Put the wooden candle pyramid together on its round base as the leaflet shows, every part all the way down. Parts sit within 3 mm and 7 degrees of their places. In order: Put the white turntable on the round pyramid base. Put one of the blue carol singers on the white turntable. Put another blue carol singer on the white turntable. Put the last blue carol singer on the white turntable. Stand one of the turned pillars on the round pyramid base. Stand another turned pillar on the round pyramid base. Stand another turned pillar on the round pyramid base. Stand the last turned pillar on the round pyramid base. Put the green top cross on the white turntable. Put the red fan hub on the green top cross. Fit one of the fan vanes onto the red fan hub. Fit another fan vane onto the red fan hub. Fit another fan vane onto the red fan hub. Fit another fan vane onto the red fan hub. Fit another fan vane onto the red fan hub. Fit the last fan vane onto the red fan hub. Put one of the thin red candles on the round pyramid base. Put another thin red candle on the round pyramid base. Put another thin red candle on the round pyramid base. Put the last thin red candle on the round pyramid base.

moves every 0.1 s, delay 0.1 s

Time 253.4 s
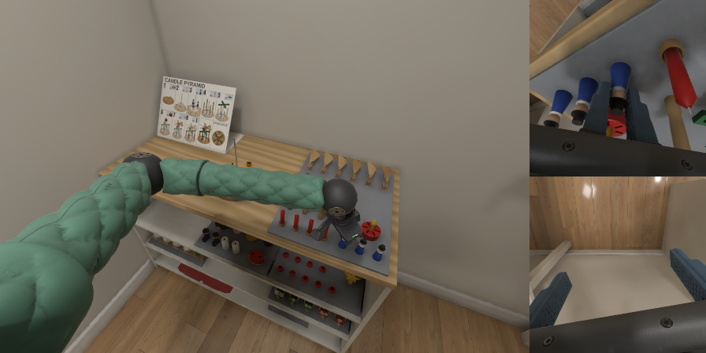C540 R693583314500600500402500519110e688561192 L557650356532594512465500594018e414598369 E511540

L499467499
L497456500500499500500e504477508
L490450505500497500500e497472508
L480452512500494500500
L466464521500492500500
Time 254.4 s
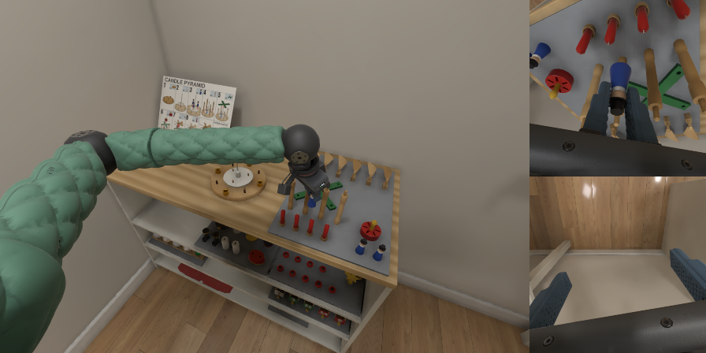C540 R693582314500600500402500519110e688561192 L527623377529594519446500584018e384580365 E511540

L446502535500492500500
L446501535500492501500
L446501535500492501500e463493480
L447502534500492500500e466492480
L447502534500492500500e469494480
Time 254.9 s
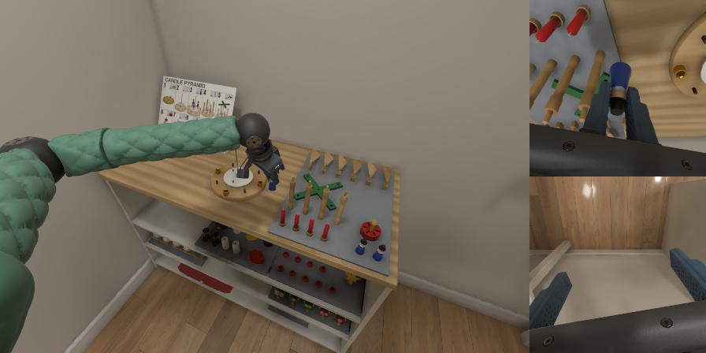C540 R693583314500600500402500519110e689561192 L498624396526594522434500575018e361577352 E511540

L445501535501492500500e470495479
L446501535501492500500
L448502533500493500500
L454506529500494500500
L461511525500495500500
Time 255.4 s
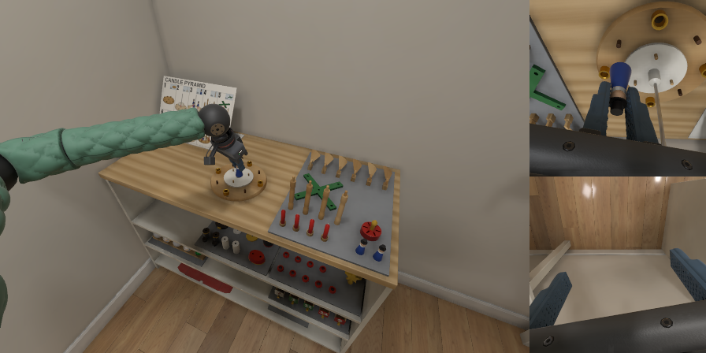C540 R694583314500600500402500519110e689561192 L470627415523594526424500566018e346575340 E511540

L475519519500496500500
L490526515e505508503
L502526513
L508519512
L506515507
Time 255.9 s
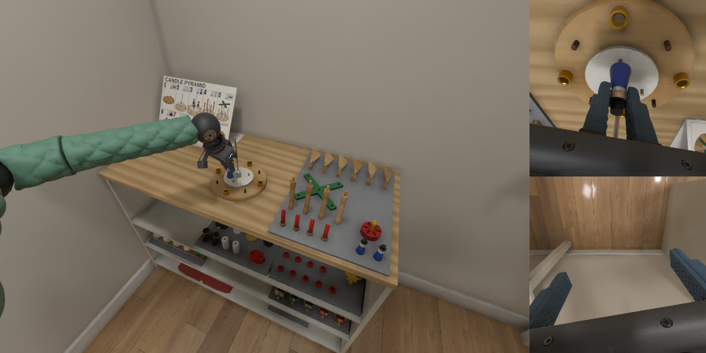C540 R694583314500600500402500519110e689561192 L465639424522594526422501563018e347579341 E511540

L502509502501500500500
L500504499
hold
hold
hold
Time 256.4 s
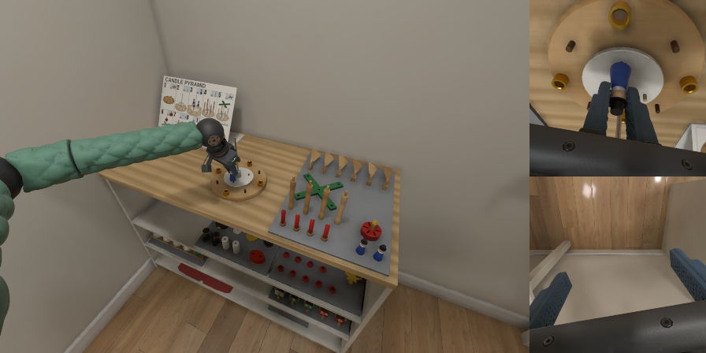C540 R694582314500600500402500519110e689561192 L466642424522594527422500563018e348580341 E511540

L499499500
hold
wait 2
L499499500
hold
hold
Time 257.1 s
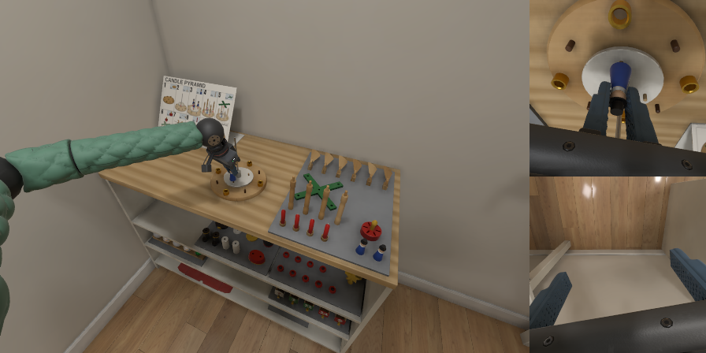C540 R694583314500600500402500519110e689561192 L466642425522594527422500563018e348580341 E511540

hold
L499501499
L499503499
L499505499
L499505499
L499506499
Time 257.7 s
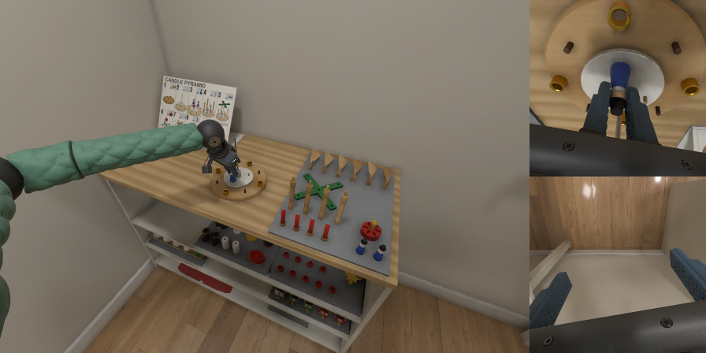C540 R694583314500600500402500519110e689561192 L466644425522594527422500563018e348581341 E511540

L499506499
hold
L499500499
hold
hold
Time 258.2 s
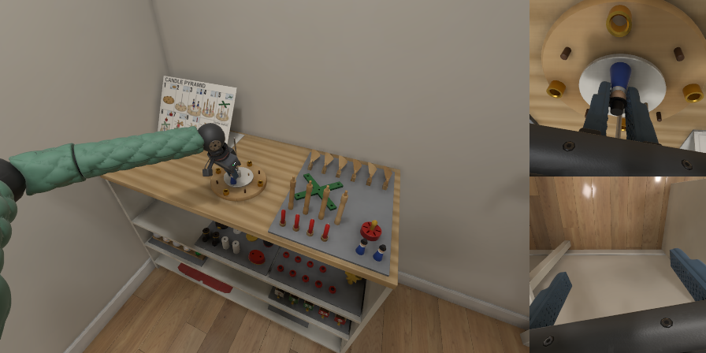C540 R694583314500600500402500519110e689561192 L466646425522594527422500563018e348582341 E511540

L499499499499500500513
hold
hold
hold
L498495499
L498487498
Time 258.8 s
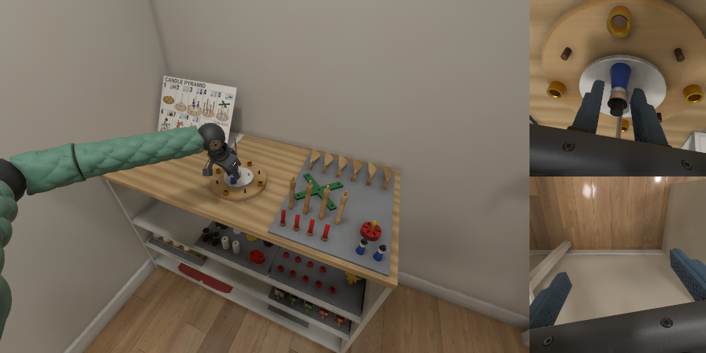C540 R694583314500600500402500519110e689561192 L466646424522594526422500563031e348582341 E511540

L498477496
L499470495e501488504
L507464492500503500500
L520460484500507500500
L535464475500513500505
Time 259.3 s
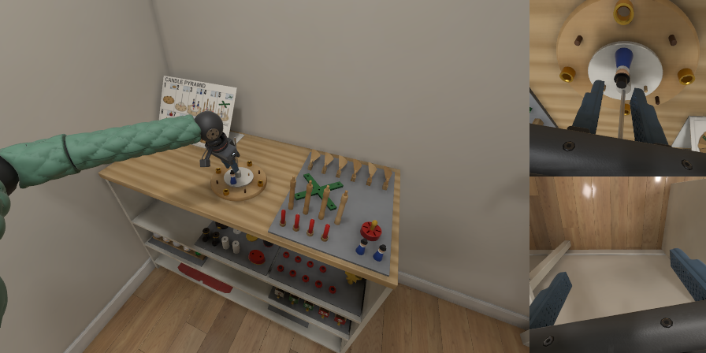C540 R694582314500600500402500519110e689561192 L469631422522594526424500565031e348576342 E511540

L545477468500518500500
L550485464500520500500e526499521
L553488461500521500500e530500523
L552489462500521500500e534502524
L551490462500521500500e536503524
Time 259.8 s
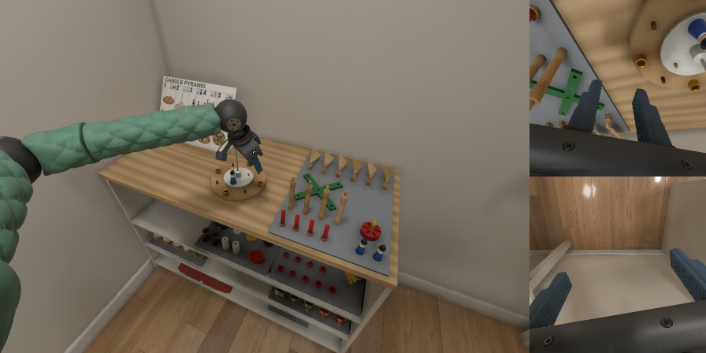C540 R694583314500600500402500519110e689561192 L495621403529594517452500587036e361575353 E511540

L551489462500521499500e540501524
L552489461499521499500
L552488461500521500500
L552489461500521500500
L552489461500521499500
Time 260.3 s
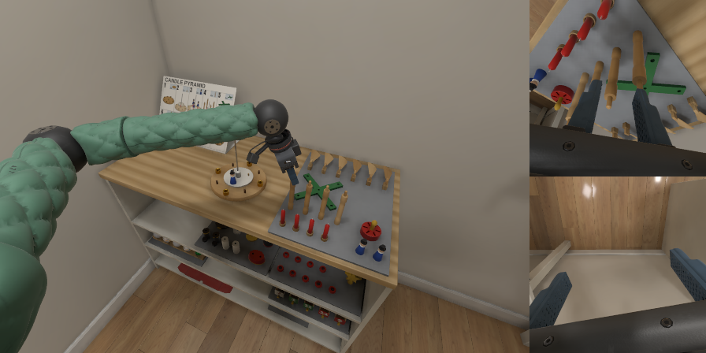C540 R693583314500600500402500519110e688561192 L524616382533594504490500599036e383575365 E511540

L551489462500521499500e554500520
L552488461500521500500e558498519
L551488461499521500500e560497517
L550492461500522499500
L547501464500523499500
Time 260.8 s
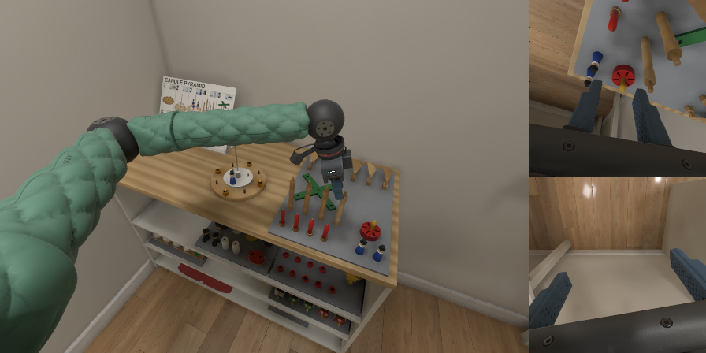C540 R693583314500600500402500519110e688561192 L552610362532594490530500596036e412574374 E511540

L538514469500523500500
L526533477500521500500
L514544487500516499500
L505546494500509499500e511526495
L499540498500503500500
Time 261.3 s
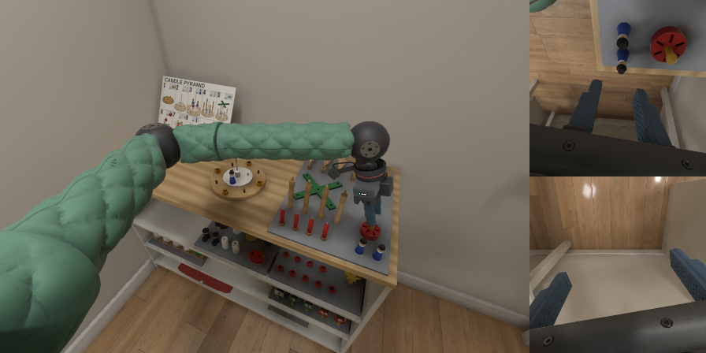C540 R692582314500600500402500519110e687560192 L568625350527594479562500579036e427584374 E511540

L498532499500501500500
L499525499
L499516499
L499508499
hold
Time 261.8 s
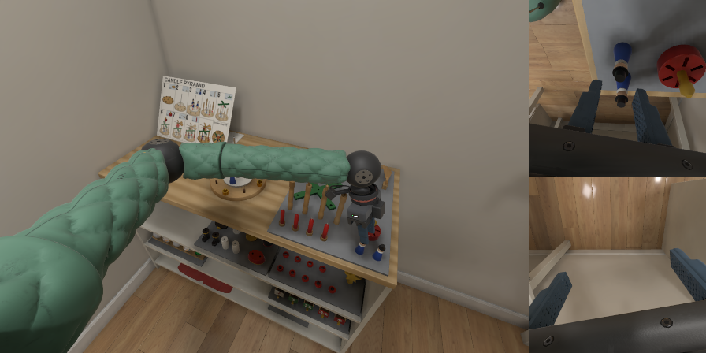C540 R693582314500600500402500519110e688561192 L568640349526594478563500577036e427591373 E511540

hold
hold
hold
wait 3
L499504499
L499511498
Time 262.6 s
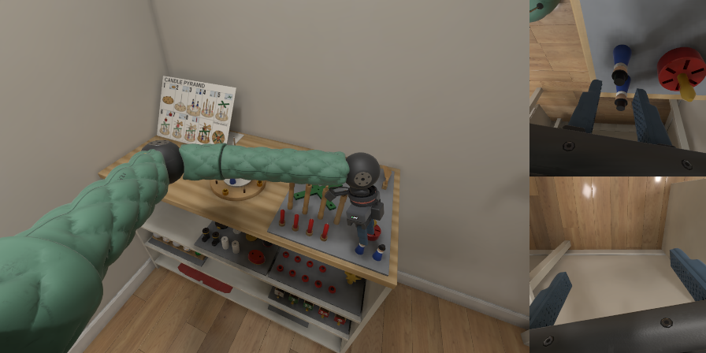C540 R693582314500600500402500519110e688561192 L568641350526594478563500578036e427591372 E511540

L499515498500500499500
L499515499
L499513500
L499510500
L499506499
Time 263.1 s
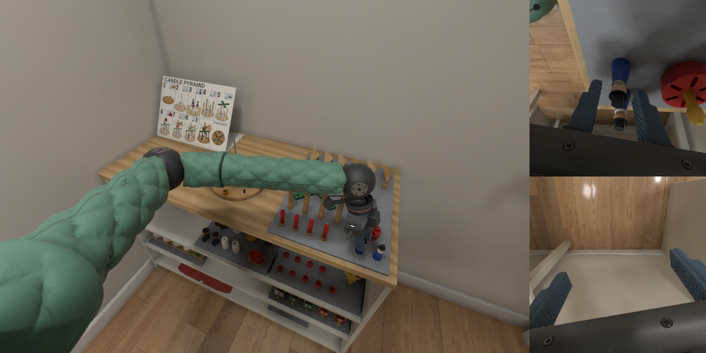C540 R693582314500600500402500519110e688560192 L568649349527594478563500578036e427596371 E511540

L499503499500500500464
L499501499
hold
hold
hold
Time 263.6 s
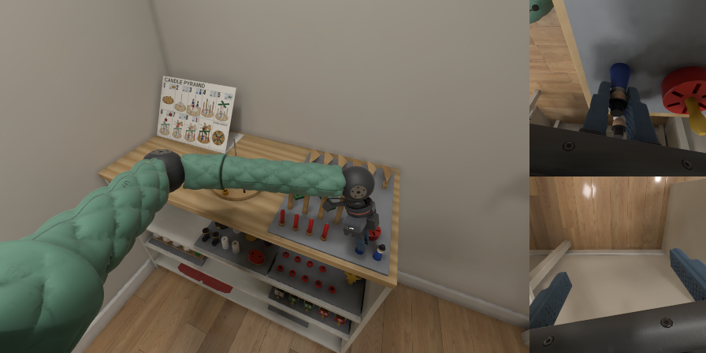C540 R693582314500600500402500519110e688561192 L568651349527594478563500578017e427597371 E511540

hold
L499497499
L499490499e505494502
L499479499
L499464499
L498452500
L495442503
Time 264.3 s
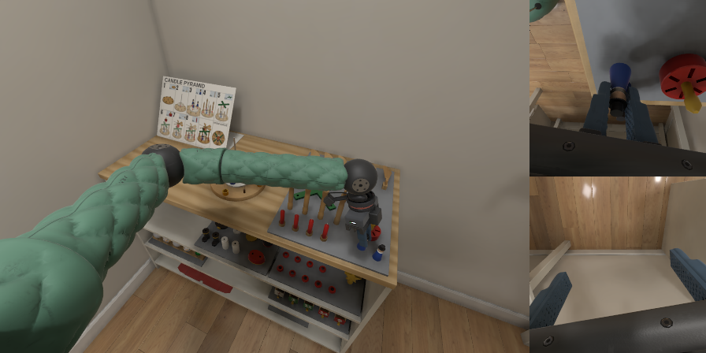C540 R693583314500600500402500519110e688561192 L568640349527594478563500578017e427590373 E511540

L489438508e497467508
L477446518
L465457529
L456470536
L451480541
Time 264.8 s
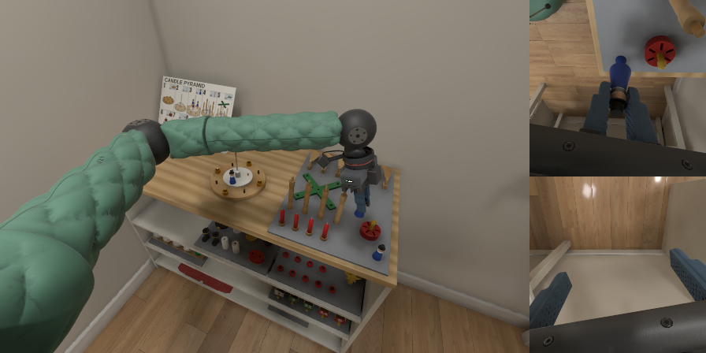C540 R692582314500600500402500519110e688560192 L556612360527594478563500578017e413575374 E511540

L451485541e461491493
L452486541e462491492
L451485542e464491491
L451486541
L450485541
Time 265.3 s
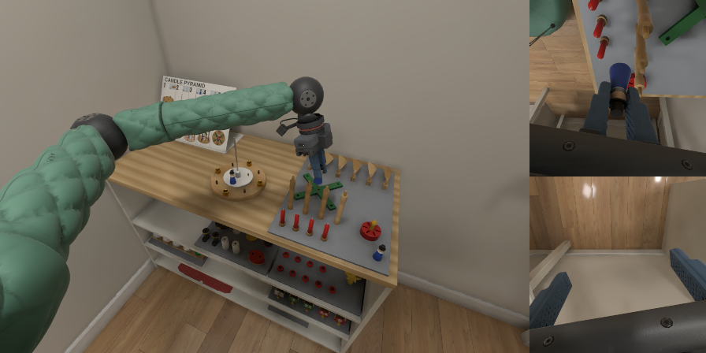C540 R693583314500600500402500519110e688561192 L530604383527594478563500578017e390570369 E511540

L451485541
L451485542e476490491
L450485542
L450485542
L450486542
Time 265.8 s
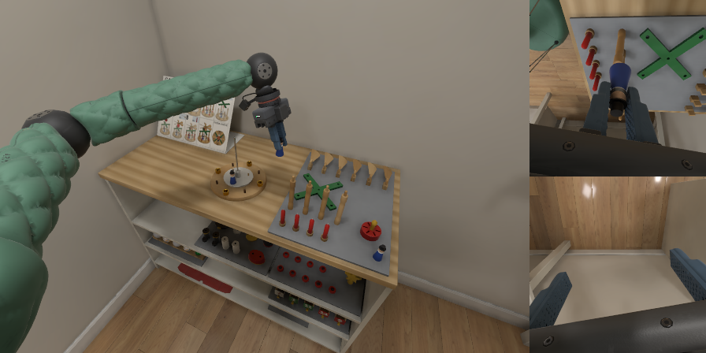C540 R693583314500600500402500519110e688561192 L503597406527594478563500577017e375566362 E511540

L451485541e489492495
L451486541e491490496
L451486541e495491498
L451490540e496495498
L459504534e500500500
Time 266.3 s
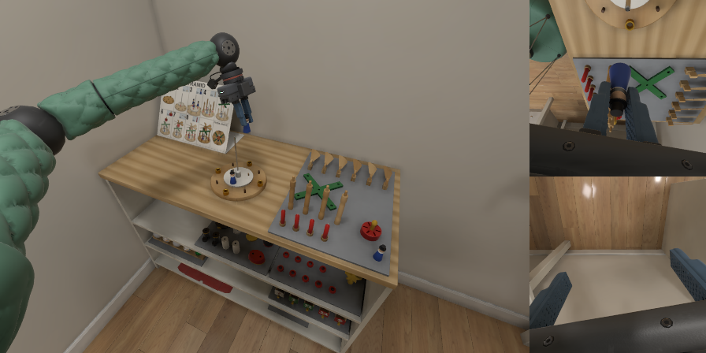C540 R693583314500600500402500519110e689561192 L477590429527594478563500577017e368561359 E511540

L466521528
L478541518
L488557508
L496563502e504525499
L499563500
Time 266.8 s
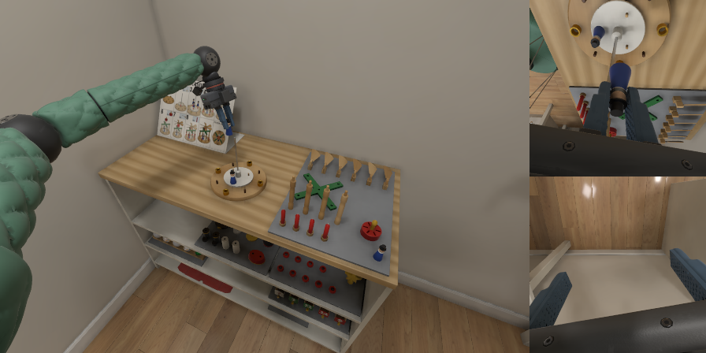C540 R694582314500600500402500519110e689561192 L464609440527594478563500577017e366570357 E511540

L499556499
L499549498
L499539499501499500500
L499530499e508512502
L499520499
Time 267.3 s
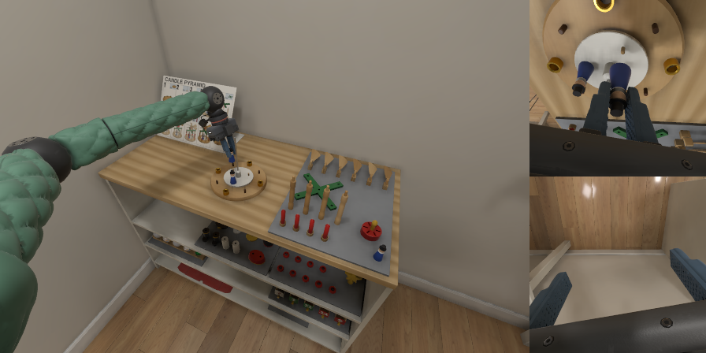C540 R694583314500600500402500519110e689561192 L464637440527594478563500578017e367581355 E511540

L499511499
hold
L499501499
hold
L499499499
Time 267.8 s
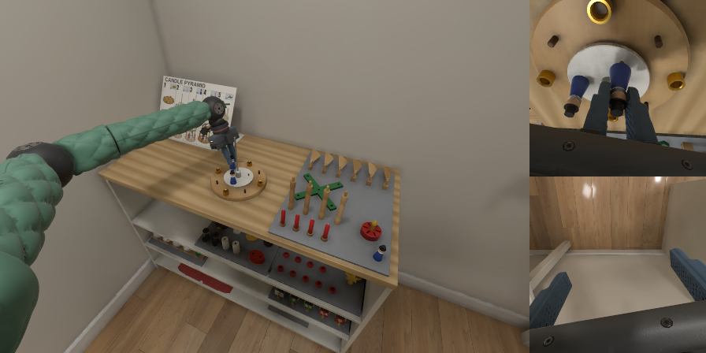C540 R694583314500600500402500519110e689561192 L464642440527594479563500578017e367582355 E511540

hold
L499501499
L500503499
L500505499
L499506499
L499506499
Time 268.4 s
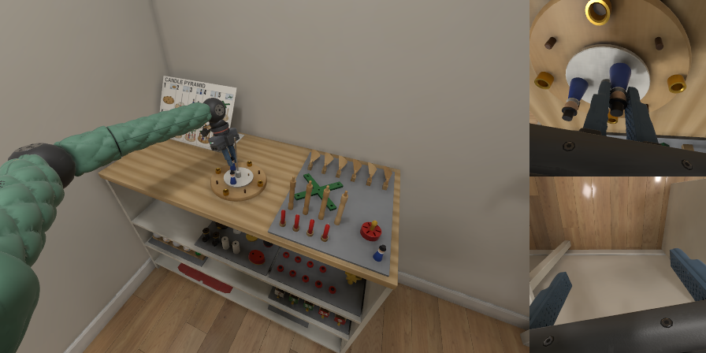C540 R694583314500600500402500519110e689561192 L464644440527594479563500578017e368583355 E511540

L499506499
hold
hold
hold
hold
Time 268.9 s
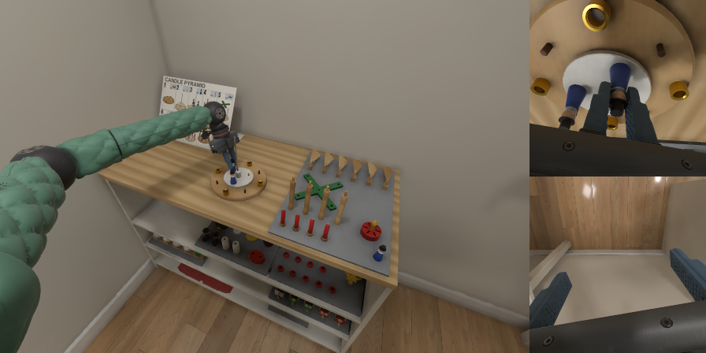C540 R694583314500600500402500519110e689561192 L464646440527594479563500578017e368584355 E511540

hold
hold
L500500499
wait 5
R498499499
R498499499500499500500
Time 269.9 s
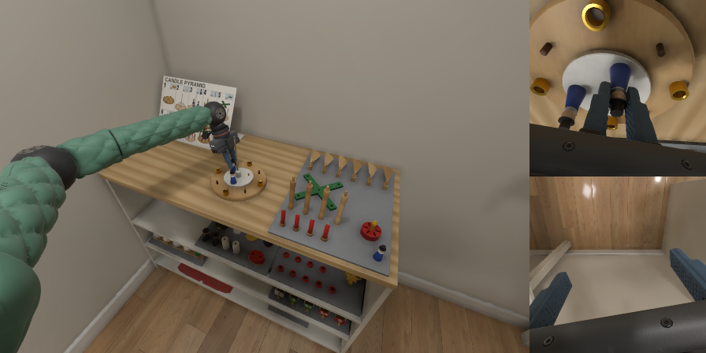C540 R693583314500600500402500519110e689561192 L465647440527594479563500578017e368584355 E511540

R497500499
R497500499500498500500
R497500499
R496501499500498500500e501500506
R496502499500498501500e501502505
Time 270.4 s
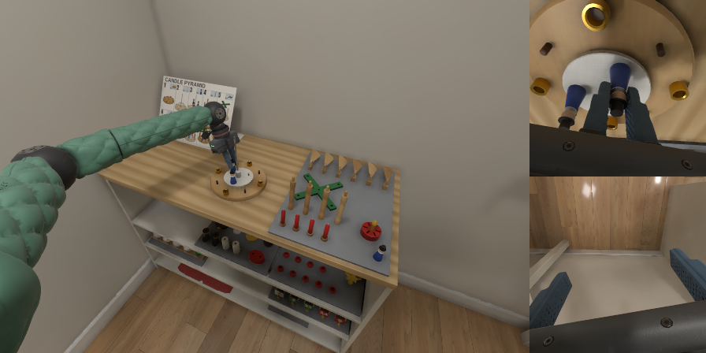C540 R692584314500600500401500516110e689562192 L465646440527594479563500578017e368584355 E511540

R496501499501498501500
R496502499500497500500
R495503499500497500500
R494503500500497501500e501500505
R494503500500496501500
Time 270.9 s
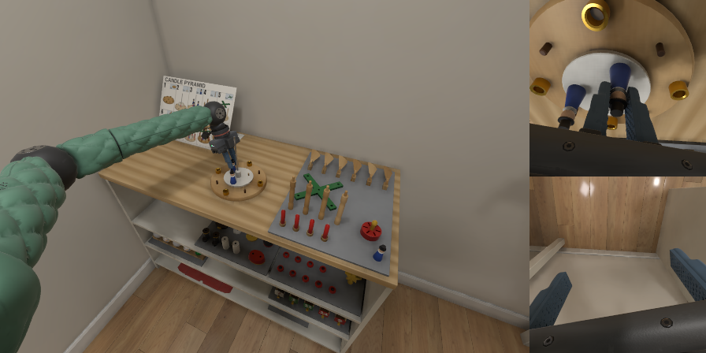C540 R691587314498600500401498511110e688564192 L465647440527594479563500578017e368584355 E511540

R494503500501496501500
R492505500501496501500
R492505500500495501500e501500505
R492505501500495500500e502500508
R492504502501495500500e502499506 Le506502504
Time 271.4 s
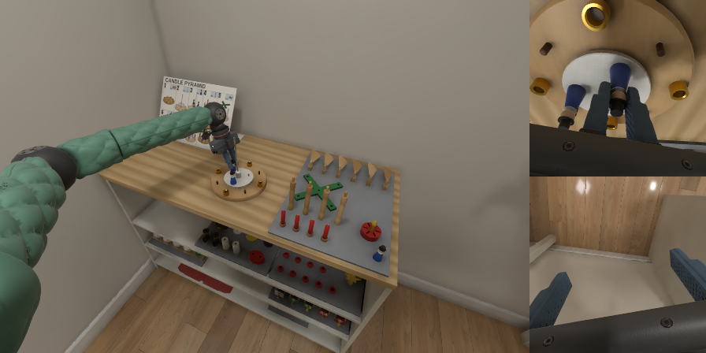C540 R687590315497600500400497503110e688567192 L465647440527594479563500578017e368584355 E511540

R490506501500495501500e501501505
R490504502501494501500e501499507
R489507502501494502500e501499506
R489507502501494502500e502497507
R489505502501494501500e502496507
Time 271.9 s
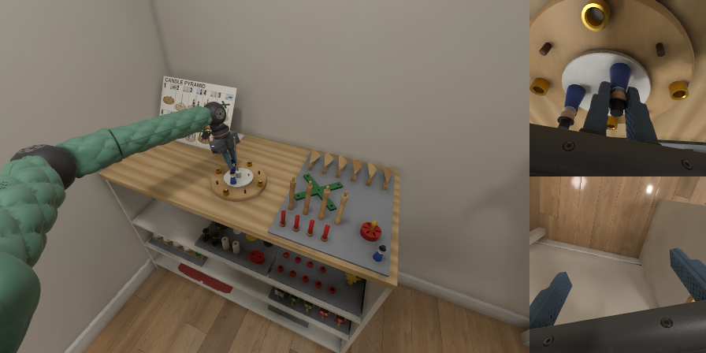C540 R683594317494600501400495492110e688571193 L465647440527594479563500578017e368584355 E511540

R487506503500493501500e502499508
R487505504501493501500e502497509
R486507504501492501500e502497508
R485507503501492501500e501500509
R485505504501492501500e502496508
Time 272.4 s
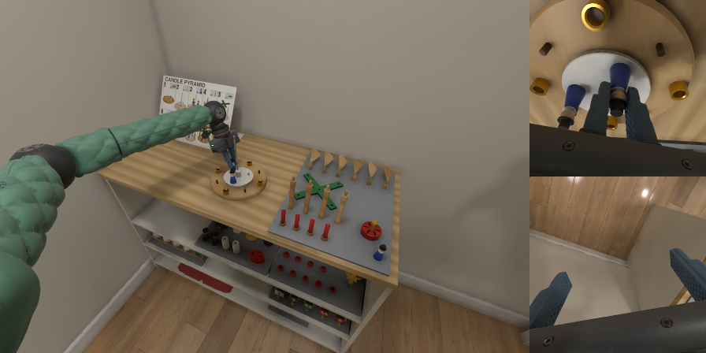C540 R676598319492600501403493478110e688576196 L465647440527594479563500578017e368584355 E511540

R485506505501492502500e503495509
R484506505501492502500e502498511
R483505505501491501500e502497510
R482506505502491501500e502495510
R481506506502491501500e502498512
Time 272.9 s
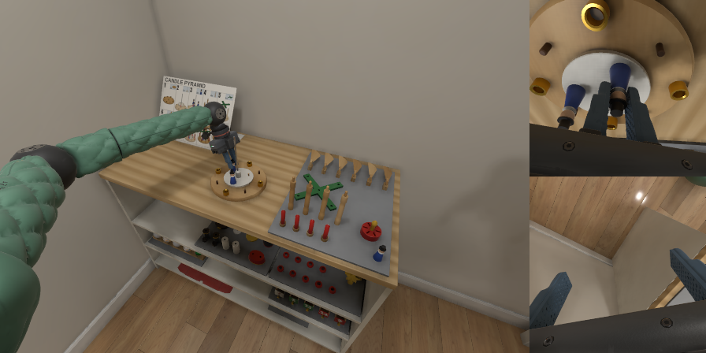C540 R667603323490599502408491462110e688580200 L465647440527594479563500578017e368583355 E511540

R481504506501491501500e503496513
R481504506501490501500e503496513
R480504506502490501500e501502514
R479503506502490501500e501503514
R479503506502490501500e501504515
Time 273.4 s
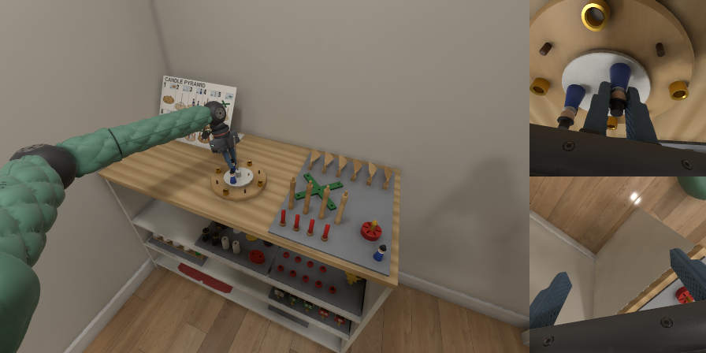C540 R657606327487599502417491445110e688580205 L465646440527594479563500578017e368583355 E511540

R479503506502490501500e500507517
R479502506502490501500e499511519
R478502507502489501500e499512519
R478502507502489501500e498514522
R478501506502490500500e498513521
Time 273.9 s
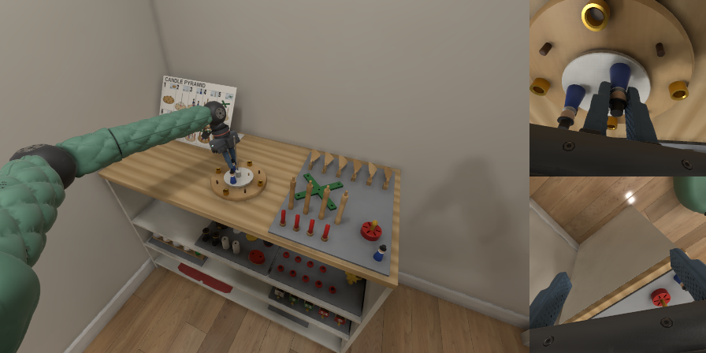C540 R646608332486599502430491430110e689580212 L465646440527594479563500578017e368583355 E511540

R477501506502489500500e498512522
R478500506502489500500e498510522
R479499506501490500500e499509521
R478499505501490500500e498509523
R479499505502489500500e498507521
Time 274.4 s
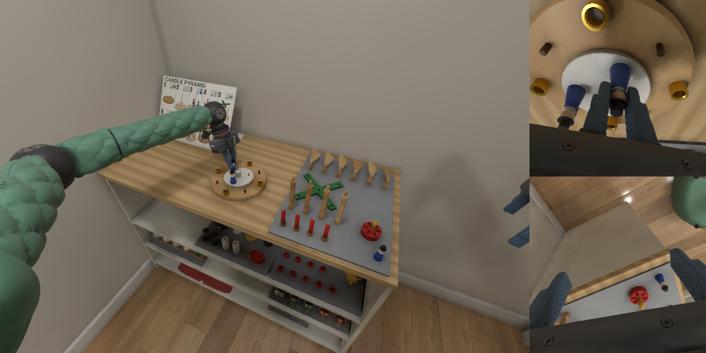C540 R634609335485599502445493417110e689581220 L465646440527594479563500578017e368583355 E511540

R478499505502489500500e498505522
R479498504502489500500e498504522
R480498504501490499500e498505522
R481497504501490499500e498503522 L499499499
R480497503502490499500e498501520
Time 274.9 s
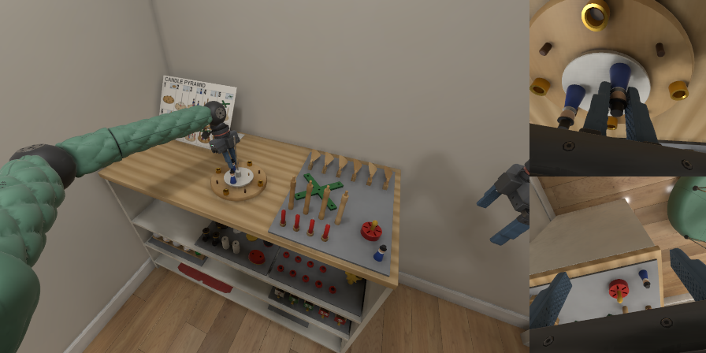C540 R624609338486599501463496407110e689580228 L465646440527594479563500578017e368583355 E511540

R480498502502490499500e498500520
R482497502501490499500e498499521
R483497502501491499500e498499520
R483497501501491499500e498498519
R484497501501491499500e498498518
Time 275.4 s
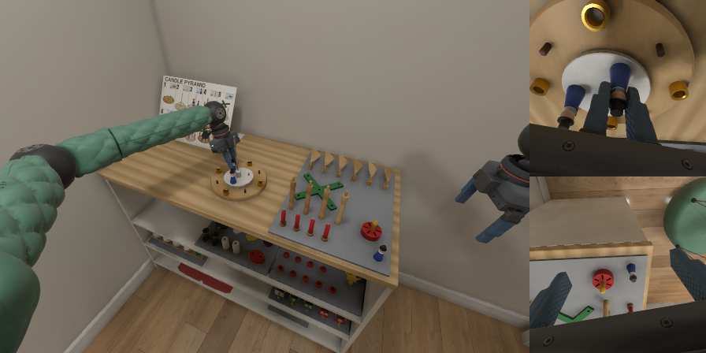C540 R614608340488599501481499402110e689577235 L465646440527594479563500578017e368583354 E511540

R485497501501491499500e498497518
R486497500501491498500e498496518
R487497499501492498500e497496518
R487497499501492498500e498496516
R488497499500492499500e498495516
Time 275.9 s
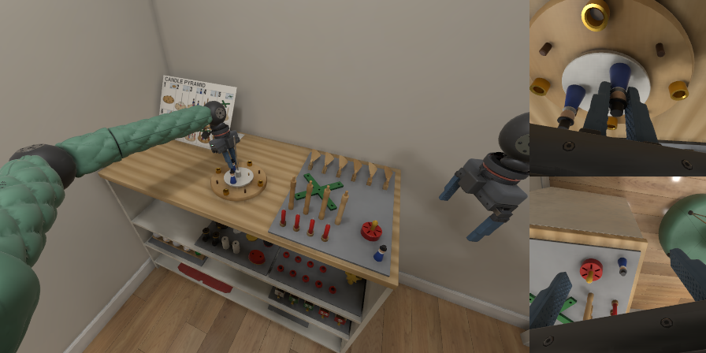C540 R607608340491600501497501400110e689573241 L465646439527594479563500578017e368583354 E511540

R489497499500493499500e498496515
R490497499501493498500e498495514
R490497499501493498500e498494514
R491497499500494498500e499495513
R492497498500494498500e498496513
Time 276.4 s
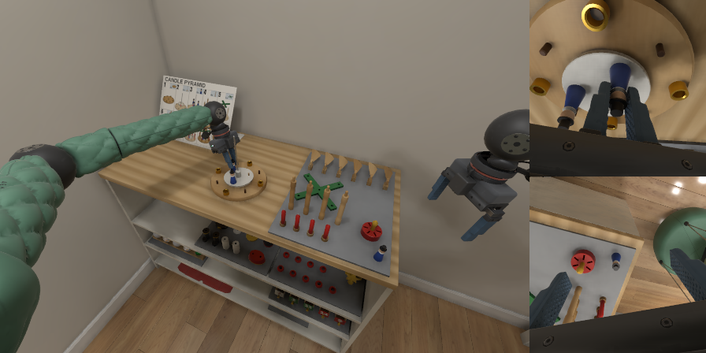C540 R602607340494600500510501401110e688569246 L465646439527594479563500578017e368583354 E511540

R492497498500494499500e498495512
R493497498500495499500e497495513
R494498498500495498500e498494512
R494498498500496499500e499496509
R495497498500496499500e499497508
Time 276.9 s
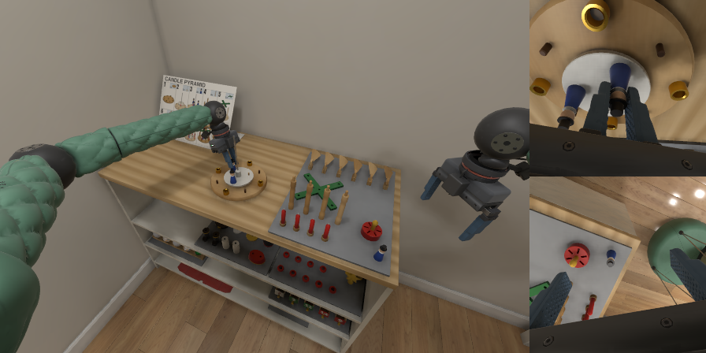C540 R599606339497600500520500402110e688565249 L465646439527594479563500578017e368583354 E511540

R495498498500496499500e497497511
R496498499500497499500e497497511
R496498499500497499500e499498508
R497498498501497499500e498499507
R497499498500498499500e499498507
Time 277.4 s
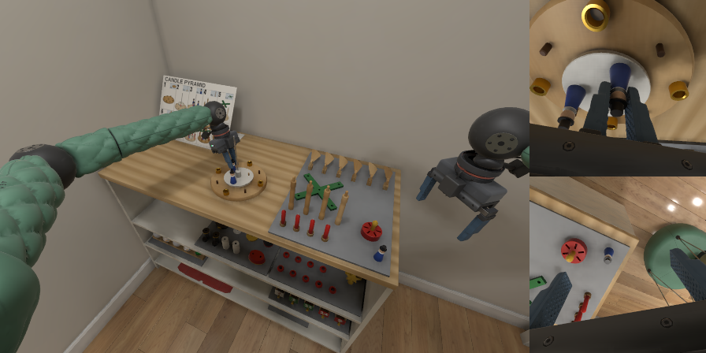C540 R597606339499600500527500404110e688563251 L465647439527594479563500578017e368583354 E511540

R498498498500499499500
R498497499500499499500
hold
R498499499500499500500
hold
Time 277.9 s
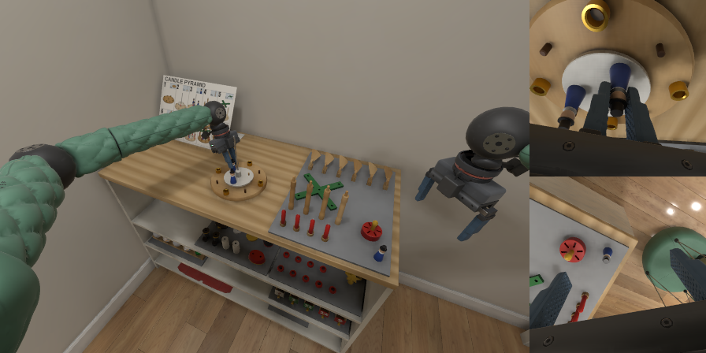C540 R597606339500600500528500404110e688562252 L465646439527594479563500578017e368583354 E511540

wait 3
R499498498
R499497498
R499497498
hold
hold
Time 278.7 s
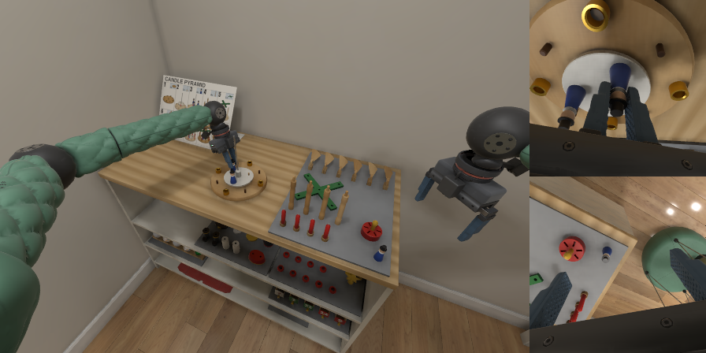C540 R596605338500600500529500404110e688561252 L465646439527594479563500578017e368583354 E511540

L499499499500500500514
hold
hold
hold
hold
R497497500 L499492500
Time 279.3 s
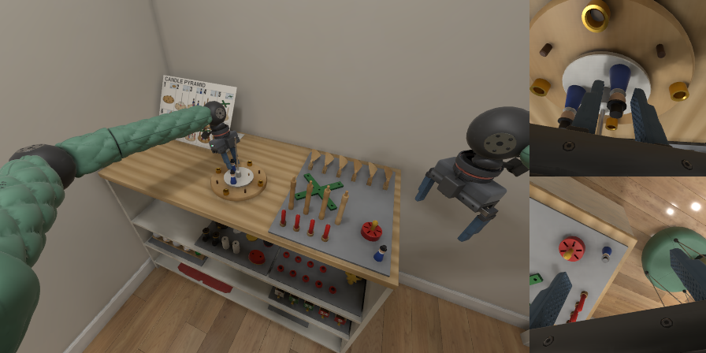C540 R596605338500600500529500404110e688561252 L465646439527594479563500578031e368583354 E511540

R495496501500499502460 L498485501
R489505502499499505460 L495477500
R483520504498499507460 L491472499
R476535507496497511460e494516517 L478469496501500501500
R471544509495496514460 L464468491502500502500
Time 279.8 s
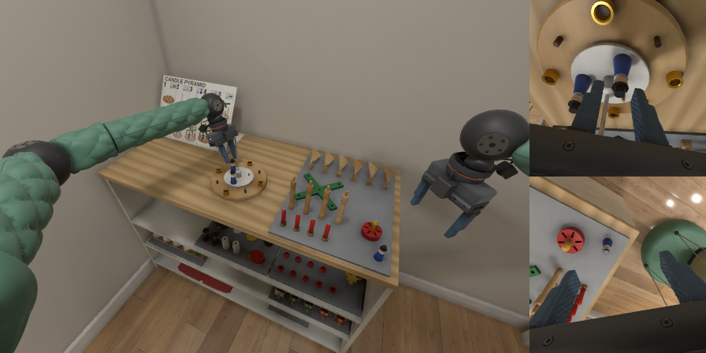C540 R590611340491600497531500405067e686565256 L462636440527594479563500578031e364578353 E511540

R471546508496497515476 L453467488503500503500
R477546505496497514500 L448466487504500505500e470481481
R486537502497498510500 L449467486504500505500e473480482
R493532501498499506500 L447465487503500505500e473483479
R498522500 L448467487503500505500e477485481
